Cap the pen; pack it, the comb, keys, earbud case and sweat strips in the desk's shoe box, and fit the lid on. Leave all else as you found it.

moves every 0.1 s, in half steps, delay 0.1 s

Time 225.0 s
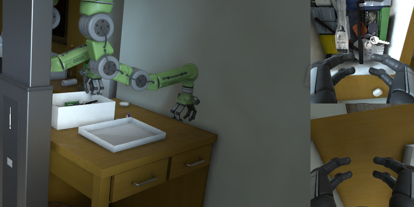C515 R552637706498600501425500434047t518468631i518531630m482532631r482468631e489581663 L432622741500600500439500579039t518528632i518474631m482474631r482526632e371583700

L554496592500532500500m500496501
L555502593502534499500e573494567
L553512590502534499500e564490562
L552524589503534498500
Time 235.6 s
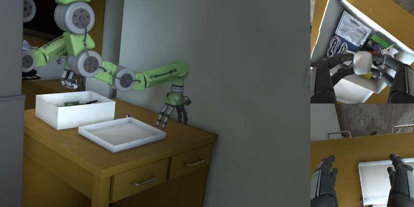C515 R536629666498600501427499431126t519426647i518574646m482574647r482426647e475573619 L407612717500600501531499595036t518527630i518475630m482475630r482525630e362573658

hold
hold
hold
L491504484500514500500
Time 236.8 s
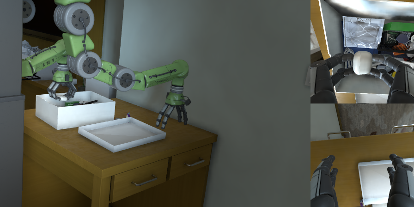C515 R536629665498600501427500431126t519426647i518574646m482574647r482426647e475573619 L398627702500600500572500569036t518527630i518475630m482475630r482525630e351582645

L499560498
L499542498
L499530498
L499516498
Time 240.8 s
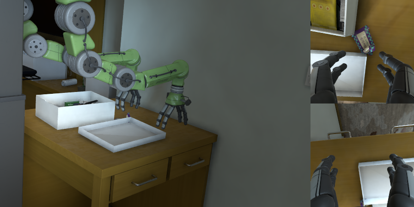C515 R536629665498600501427500431126t519426647i518574646m482574647r482426647e474573619 L480629717500600500564500577080t519548646i518452647m482452647r482548647e411566681

hold
L498500501
hold
L498498501
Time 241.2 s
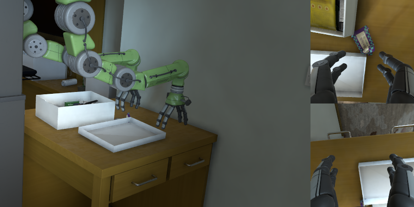C515 R536629665498600501427499431126t519426647i518574646m482574647r482426647e475573619 L480629717500600500564500577080t519548646i518452647m482452647r482548647e411566681

hold
hold
hold
R497510500 L491508504501500502500t500506500i500494500m500494500r500506500
R496524501 L486516508t500512500i500488500m500489500r500511500
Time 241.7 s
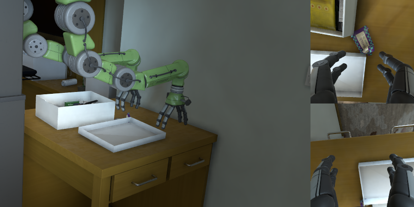C515 R536629665498600501427499431126t519426647i518574646m482574647r482426647e475573619 L480629717500600500564500577080t519548646i518452647m482452647r482548647e411566681

R496538501 L483520510501502502500t500517500i500484500m500484500r500516500
R497544502502500499500 L481520512502502503500t500516500i500482499m500482499r500518499
R495546504 L483524510t500512501i500484500m500484500r500516500
R494540502 L488526507
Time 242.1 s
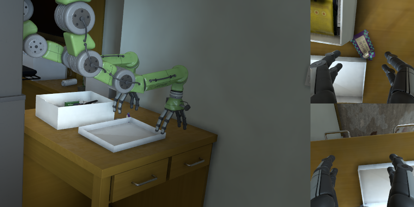C515 R536636666498600501427500431126t519426647i518574646m482574647r482426647e474575619 L477633719498600501565500576112t519565647i518437647m482437647r482564647e410568682

R494534502 L491528504t500506500i500495500m500495500
R494530502 L493528500500498500500t500504499
R492524503 L494530499499498498500t500502499
R492518503 L497530500
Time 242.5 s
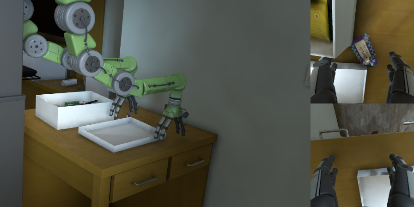C515 R535644667498600502427500431126t519426647i518574646m482574647r482426647e474577619 L476639721498600501565501576126t519574647i518426647m482426647r482574647e410569682

R491508504 L499522498499498496500
R491502504 L500510497498496494500
R489498506 L499504496496496495500
R489498506 L501500494496498495500
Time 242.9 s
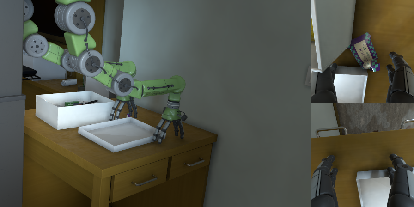C515 R534647668498600502427500431126t519426647i518574646m482574647r482426647e473578619 L476645720500600500563500577126t519574647i518426647m482426647r482574647e409571683

R492496503 L499498496
R497492502501500502500 L500494497498500497500
R501484502502500503500 L503490500496498495500
R503478500505500504500 L504484502496498495500
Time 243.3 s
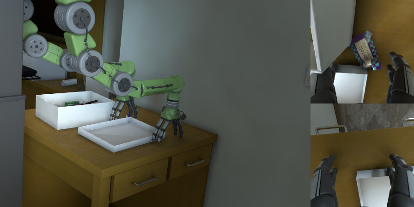C515 R533647668498600502428500431126t519426647i518574646m482574647r482426647e473578620 L476644720502600498563500578126t519574647i518426647m482426647r482574647e409571683

R503472500506502505500 L504480502495498494500
R503472500505502506500 L503480500495498494500
R503476500504502505500 L502486499496500495500
R500484500 L500488500498500497500
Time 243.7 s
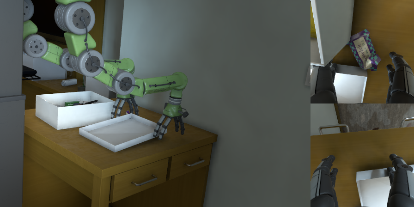C515 R534642669495600506428500431126t519426647i518574646m482574647r482426647e475577619 L478641720506600495563500578126t519574647i518426647m482426647r482574647e408571684

L500492500
hold
hold
Rm500501499
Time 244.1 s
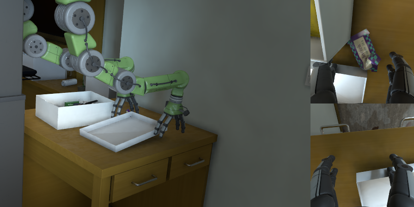C515 R535640669494600507428500431126t519426647i518574646m482574647r482426647e475576619 L478640721507600494563500578126t519574647i518426647m482426647r482574647e407571684

Lm500499499
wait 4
Rm500501500
hold
Lm500500501
hold
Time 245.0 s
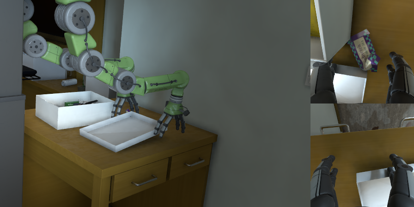C515 R535640669494600506428500431126t519426647i518574646m482574646r482426647e475576619 L478640721507600494563500578126t519574646i518426647m482426646r482574647e408571684

hold
R509490508501500502500 L509490506499498498500
R520482517502500503500 L521482514
R526478521 L527478520499498498500
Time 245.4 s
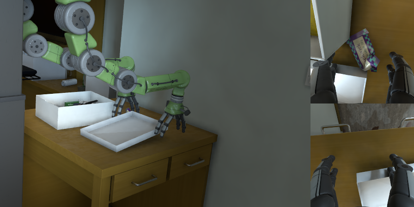C515 R536639670493600507428500431126t519426647i518574646m482574646r482426647e476575620 L479639721508599494563500578126t519574646i518426647m482425647r482574647e408570685

R522480519501502502500 L524480519499498498500m500501500
R513486510 L517484512
R502492503 Lm500503500
hold
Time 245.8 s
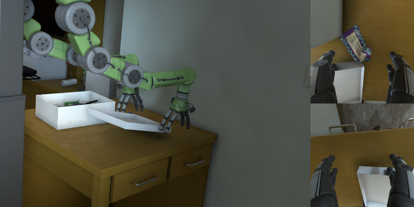C515 R541636673492599508428499431126t519426647i518574646m482574647r482426647e482570623 L484637725508599493563501578126t519574646i518426647m482424646r482574647e413565688

hold
Rm500501500 Lm500503501
hold
hold
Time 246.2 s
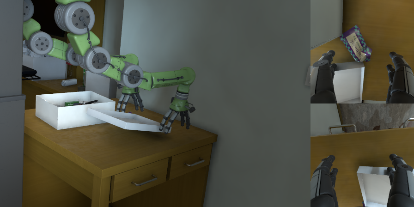C515 R540636673492599508428500431126t519426647i518574646m482574647r482426647e482570623 L484636725508599493563500578126t519574646i518426647m482425646r482574647e413565688

Lm500503502
hold
hold
hold
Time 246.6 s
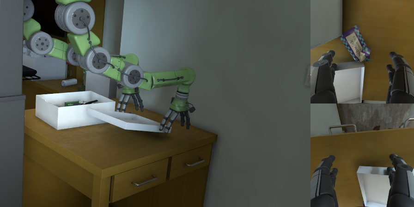C515 R540636673492599508428500431126t519426647i518574646m482574647r482426647e482570623 L484636725508599493563500578126t519574646i518426647m482425646r482574647e413565688

hold
Rm500502499 Lm500503501
hold
hold
Lm500503501
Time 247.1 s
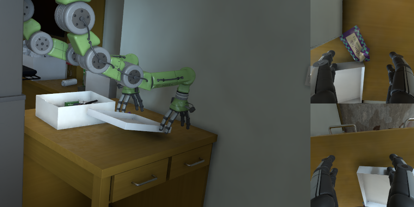C515 R540636673492599508428500431126t519426647i518574646m482574647r482426647e482570623 L484636725508599493563500578126t519574646i518426647m482426647r482574647e413565688

hold
Rm500501499
hold
hold
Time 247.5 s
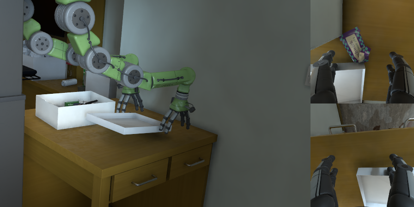C515 R540636673492599508428500431126t519426647i518574646m482574647r482426647e482570623 L484636725508599493563500578126t519574646i518426647m482427647r482574647e413565688

Rm500502499
Lm500502500
Lm500501500
hold
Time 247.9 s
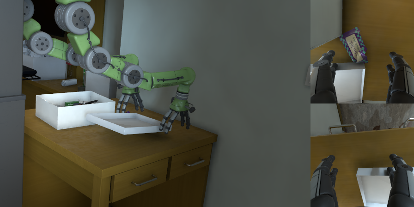C515 R540636673492599508428500431126t519426647i518574646m482574646r482426647e482570623 L484636725508599493563500578126t519574646i518426647m482427647r482574647e413565688

hold
hold
hold
Lm500501501
hold
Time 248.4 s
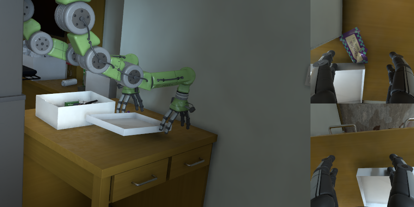C515 R540636673492599508428500431126t519426647i518574646m482574646r482426647e482570623 L484636725508599493563500578126t519574646i518426647m482426646r482574647e413565688

hold
hold
hold
Rm500502500
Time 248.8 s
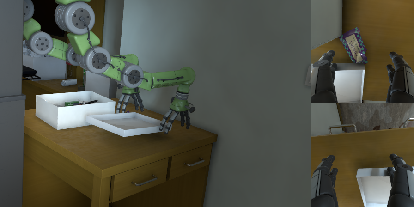C515 R540636673492599508428500431126t519426647i518574646m482574646r482426647e482570623 L484636725508599493563500578126t519574646i518426647m482426647r482574647e413565688

hold
hold
hold
hold
hold
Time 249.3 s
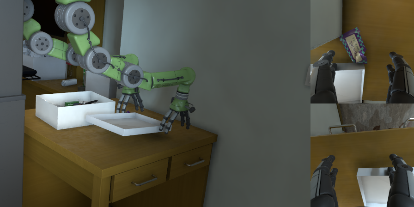C515 R540636673492599508428500431126t519426647i518574646m482575647r482426647e482570623 L484636725508599493563500578126t519574646i518426647m482426647r482574647e413565688

Rm500500499
hold
Lm500502500
hold
hold
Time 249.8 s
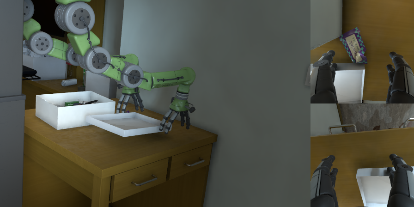C515 R540636673492599508428500431126t519426647i518574646m482573646r482426647e482570623 L484636725508599493563500578126t519574646i518426647m482426647r482574647e413565688

hold
Rm500502500
hold
Lm500501501
